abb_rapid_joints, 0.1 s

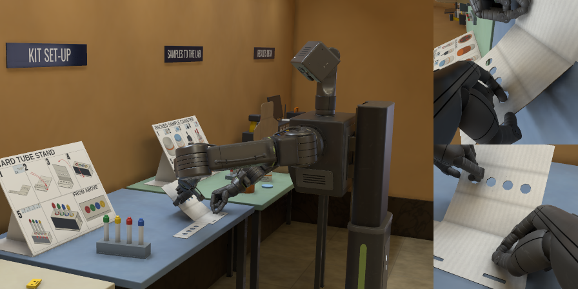R joints 61 56 -93 124 18 -41 109, 450 -73 11, 1 59 -81, 100 -1 1, 0, tips 16 34 103, 15 43 104, 6 37 58, -8 34 51, -18 33 47. L joints 84 39 -105 106 46 -27 -10, 550 33 51, 63 -1 -78, 1 100 -1, 9, tips 14 -24 91, 15 -53 92, 5 -38 53, -9 -36 47, -18 -36 43. Torso joints 661. Base. Camera -375 1854 605, 39 -91 -16, -92 -40 2
T_ROB_R: MoveAbsJ [60.9,55.6,-93.5,124.4,17.7,-40.9,109.2], vmax, fine, tool0;
T_ROB_R: g_MoveTo 0.0;
T_ROB_R: Set_thumb [15.7,33.8,103.2];
T_ROB_R: Set_index [14.7,42.8,103.9];
T_ROB_R: Set_middle [5.6,36.9,57.8];
T_ROB_R: Set_ring [-8.2,34.3,51.2];
T_ROB_R: Set_little [-18.0,33.5,46.5];
T_ROB_L: MoveAbsJ [83.6,38.9,-105.1,106.1,45.6,-26.7,-10.3], vmax, fine, tool0;
T_ROB_L: g_MoveTo 9.2;
T_ROB_L: Set_thumb [13.9,-23.5,90.8];
T_ROB_L: Set_index [14.7,-53.0,91.7];
T_ROB_L: Set_middle [5.4,-37.7,52.7];
T_ROB_L: Set_ring [-8.8,-35.7,46.6];
T_ROB_L: Set_little [-18.4,-35.5,42.5];
Set_torso [661.0];
Set_base [0.0,0.0,0.0];

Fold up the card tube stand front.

T_ROB_R: MoveAbsJ [60.3,55.0,-93.7,123.7,17.3,-41.1,109.4], vmax, fine, tool0;
T_ROB_R: Set_thumb [12.7,32.8,104.2];
T_ROB_R: Set_index [13.7,44.9,104.0];
T_ROB_R: Set_middle [5.6,36.9,57.9];
T_ROB_R: Set_ring [-8.2,34.8,50.5];
T_ROB_R: Set_little [-18.1,33.1,47.0];
T_ROB_L: MoveAbsJ [75.8,41.8,-98.0,112.5,26.1,-32.2,-4.1], vmax, fine, tool0;
T_ROB_L: g_MoveTo 0.0;
T_ROB_L: Set_thumb [14.3,-29.7,88.2];
T_ROB_L: Set_index [15.9,-46.4,88.3];
T_ROB_L: Set_ring [-9.0,-35.9,46.3];
T_ROB_L: Set_little [-18.1,-35.5,42.5];
Set_base [-0.2,0.2,0.0];
